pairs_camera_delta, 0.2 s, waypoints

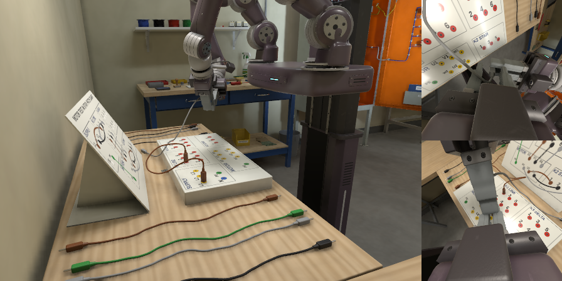R -3 -124 1001, -14 80 -59, -98 -3 19, 12. L -8 -135 975, 13 61 78, 14 -79 60, 40. Base. Camera 1210, -3 -95 -31

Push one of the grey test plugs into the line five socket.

R: position x=+0 y=+0 z=+0 grip=-12 | L: position x=+0 y=+0 z=+0 rotation rx=+0.0 ry=+0.0 rz=-0.1 grip=-40 | base forward=+0 left=+0 turn_left=+0.0
